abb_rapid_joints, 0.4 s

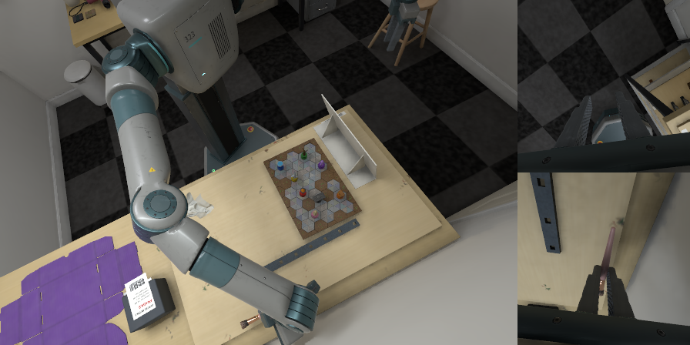R joints 93 33 -122 50 -87 85 131, 722 -514 916, -18 -38 -91, 91 -42 0, 12. L joints 110 76 -118 102 93 -80 65, 519 537 977, 1 -1 -100, 64 -77 1, 42. Torso joints 743. Base. Camera 720 -365 1700, -34 22 -91, 77 63 -14
T_ROB_R: MoveAbsJ [93.1,33.3,-121.9,49.7,-87.3,84.7,131.2], vmax, fine, tool0;
T_ROB_R: g_MoveTo 12.0;
T_ROB_L: MoveAbsJ [110.2,76.2,-117.8,102.5,93.0,-80.4,64.7], vmax, fine, tool0;
T_ROB_L: g_MoveTo 42.4;
Set_torso [743.1];
Set_base [0.0,0.0,0.0];

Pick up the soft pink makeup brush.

T_ROB_R: MoveAbsJ [95.0,34.3,-121.8,52.2,-87.3,85.7,132.0], vmax, fine, tool0;
T_ROB_R: g_MoveTo 0.4;
T_ROB_L: MoveAbsJ [110.2,76.3,-117.8,102.6,93.0,-80.4,64.7], vmax, fine, tool0;
